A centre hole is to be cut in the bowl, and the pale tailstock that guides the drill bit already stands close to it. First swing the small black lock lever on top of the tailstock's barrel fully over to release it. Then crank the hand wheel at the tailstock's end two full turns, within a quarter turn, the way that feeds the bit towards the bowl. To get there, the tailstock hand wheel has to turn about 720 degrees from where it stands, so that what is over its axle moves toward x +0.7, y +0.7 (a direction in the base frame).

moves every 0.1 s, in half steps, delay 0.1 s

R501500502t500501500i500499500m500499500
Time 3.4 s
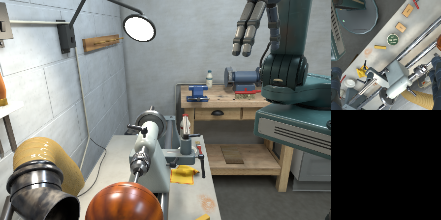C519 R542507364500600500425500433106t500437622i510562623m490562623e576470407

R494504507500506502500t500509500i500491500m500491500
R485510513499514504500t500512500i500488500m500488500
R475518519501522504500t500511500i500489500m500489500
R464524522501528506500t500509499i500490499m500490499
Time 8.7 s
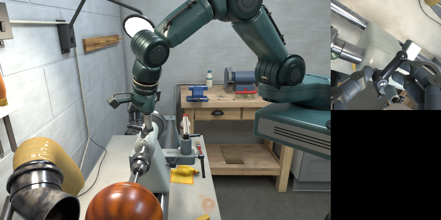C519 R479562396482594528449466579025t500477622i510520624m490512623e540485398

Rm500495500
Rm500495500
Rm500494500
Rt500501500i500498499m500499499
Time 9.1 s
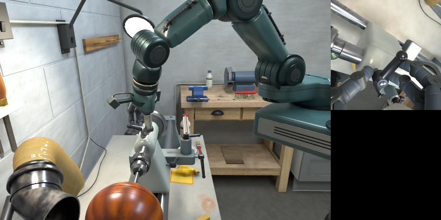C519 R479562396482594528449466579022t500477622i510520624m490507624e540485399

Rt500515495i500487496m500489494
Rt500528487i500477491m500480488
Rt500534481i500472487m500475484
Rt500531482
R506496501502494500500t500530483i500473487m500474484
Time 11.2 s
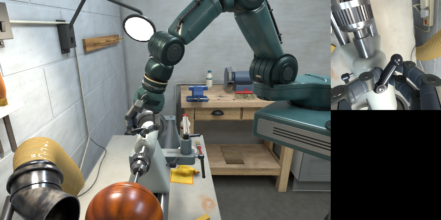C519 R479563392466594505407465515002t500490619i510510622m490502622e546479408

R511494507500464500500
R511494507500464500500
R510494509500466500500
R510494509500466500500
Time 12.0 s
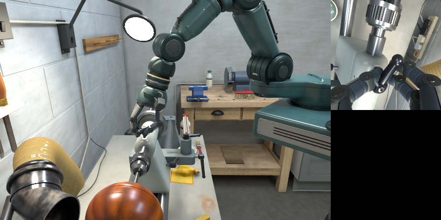C519 R481563391468594488412465468002t500490619i510512622m490501622e547478416

R508492510500484500500t500499500i500498499m500501500
Rt500498500i500499499m500502500
Rt500497500i500499498m500503500
R506494510502496500500t500496500i500500498m500504499
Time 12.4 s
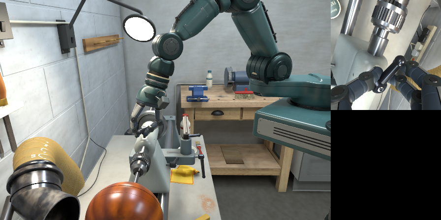C519 R481563391469594485414466463006t500489619i510516624m490504623e547479417

Rt500488502i500505499m500514500
Rt500484503i500506499m500520500
R506494512t500480503i500507499m500516500
Rt500484503i500503500m500507501
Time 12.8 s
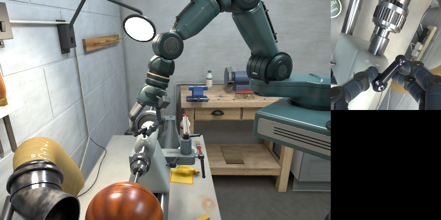C519 R482562393469594486414466462030t500476621i510523623m490519623e547478418

R501492502t500486501i500510500m500509501
R500480498t500486500i500516500m500516501
R501462502498502500500t500481500i500522500m500523500
R507448516494504499500t500477500i500525500m500527500
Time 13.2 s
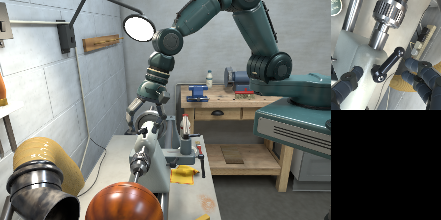C519 R481558393469594485414466462062t500459622i510537623m490533624e548477419

R510446537488510497500t500477500i500523501m500525500
R510454556481518495500i500516500m500518499
R511468568475524492500t500493499i500510499m500512499
R510480572473526492500
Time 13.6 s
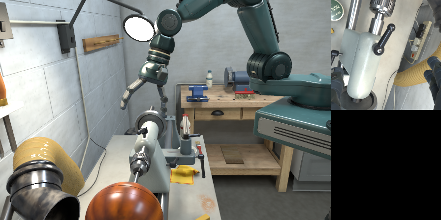C519 R483548404470593477409465477106t500437622i510560624m490559624e554475428

R510488572473526492500
R509492574473524492500i500501500
R511496575473524492500
R511500575473524494500
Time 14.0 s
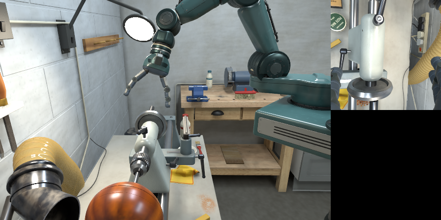C519 R485546420470588464405469502106t500437622i510562623m490562623e556475439

R509504574473524494500
R507510574473524492500
R507514574473526492500
R506518571475526492500
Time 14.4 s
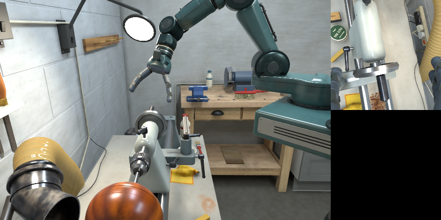C519 R485548436467581452406477526106t500437622i510562623m490562623e555477450

R503526568475524492500
R500534564473524494500
R494544552473524494500
R488552540475524492500
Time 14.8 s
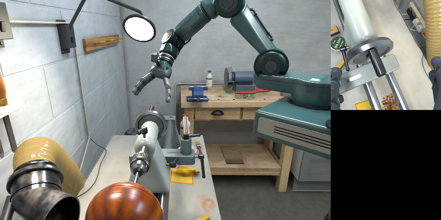C519 R484556450462573443412490546106t500437622i510562623m490562623e551484462

R486554523479520493500
R488550507484516496500
R490538500490510498500
R495528497
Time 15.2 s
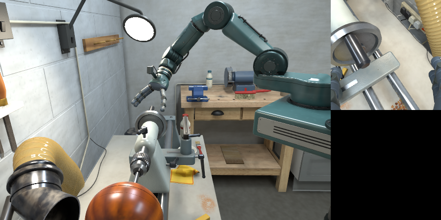C519 R481567453458567439418500557106t500437622i510562623m490562623e545492467

R497518497500502500500
R500506498
hold
hold
hold
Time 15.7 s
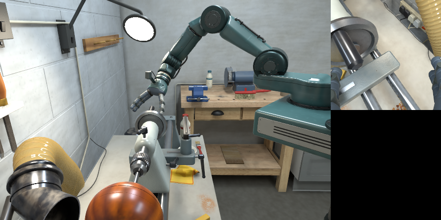C519 R480569452457567439418500558106t500437622i510562623m490562623e543493467

hold
hold
R506496499
hold
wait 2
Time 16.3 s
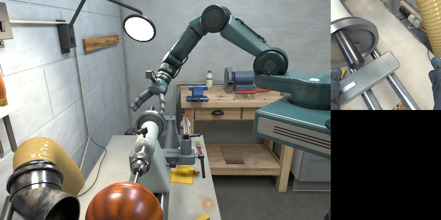C519 R480569452457567439418500558106t500437622i510562623m490562623e544493467

R496492499
R487486501
R479482501
R473482500
R465486500
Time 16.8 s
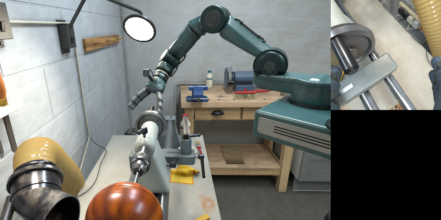C519 R476566452457567439418500558106t500437622i510562623m490562623e542494466

R456492502t500502501
R452504501t500504502
R452516501t500505502
R461528501t500507503
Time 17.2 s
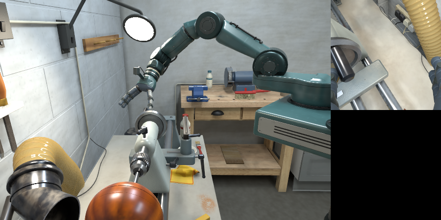C519 R467566453458567439418501557106t500433620i510562623m490562623e536502466

R469536503501502502500t500508503
R479544501t500508503
R492550500t500508503
R506552501t500507503
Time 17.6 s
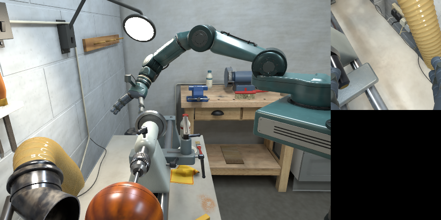C519 R460575453458567439418500557106t500437622i510562623m490562623e531511466

R518548500
R531542497
R542534497t500498499
R548524497t500497499
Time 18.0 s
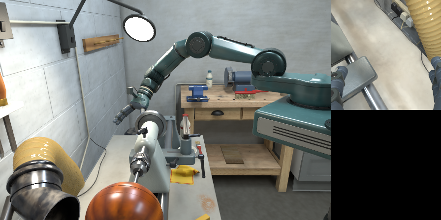C519 R464585453457567439418500558104t500444625i510562623m490562623e532513468

R552514498t500495498
R554502496t500494498
R556492497t500493497
R552480496t500493497
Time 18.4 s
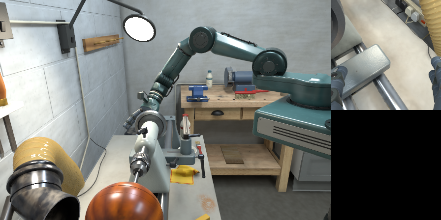C519 R474588453457567440419500558105t500442624i510562623m490562623e536506469

R546468494t500492497
R536458494t500492496
R526452494t500492496
R514448495t500493496
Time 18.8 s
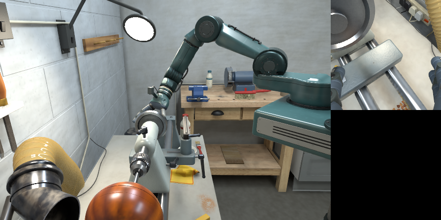C519 R482581452457567440418499558106t500438623i510562623m490562623e541497469

R500448498
R488452499t500497499
R479456501
R469462503t500502502
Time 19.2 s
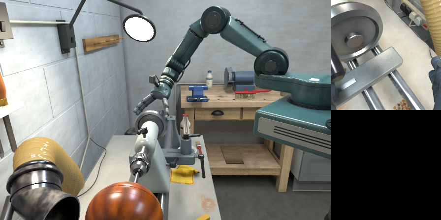C519 R482571452457567440418499557106t500431619i510562623m490562623e544493467

R463468502t500505503
R456478502t500508504
R452488503t500509504
R452500503t500510505
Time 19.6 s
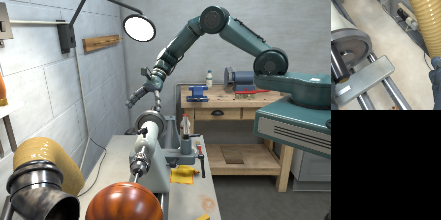C519 R473565452457567439418500557106t500431619i510562623m490562623e540496466

R452512503t500510505
R458522505t500510504
R465532502t500510504
R475542502t500509503
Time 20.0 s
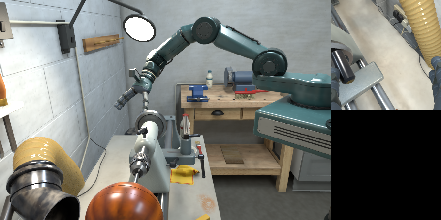C519 R463569453458567439418500557106t500436622i510562623m490562623e534506466

R487550501t500507502
R502550500
R515548499t500502500
R529544499t500498499
